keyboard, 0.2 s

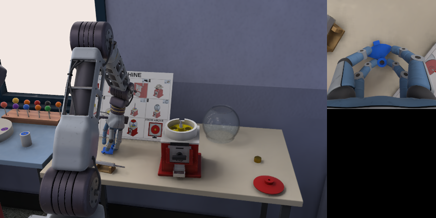R -236 700 1197, -26 96 -10, -37 0 93, 42, tips 18 -29 147, 18 29 147, -18 19 150, -18 -17 149. Base. Camera 728, -1 41 91, 100 1 0

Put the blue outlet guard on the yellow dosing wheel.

> d9 r21 s3 e4 x1
